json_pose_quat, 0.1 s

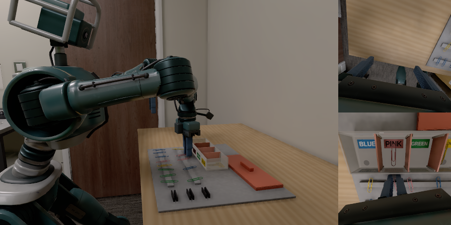R 446 -17 23, 1 -1 -100, 22 -98 1, 10. L 344 282 146, 0 0 -100, 0 -100 0, 110. Base. Camera 258 -800 305, 15 98 -16, 99 -16 -2
{"right": {"position": [0.446, -0.017, 0.023], "rotation": [0.004, 0.994, 0.108, 0.004], "gripper": 0.010}, "left": {"position": [0.344, 0.282, 0.146], "rotation": [0.000, 1.000, 0.000, 0.000], "gripper": 0.110}, "base": [0.000, 0.000, 0.000]}

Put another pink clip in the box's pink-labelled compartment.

{"right": {"position": [0.447, -0.017, 0.054], "rotation": [0.004, 0.996, 0.087, 0.004], "gripper": 0.008}}
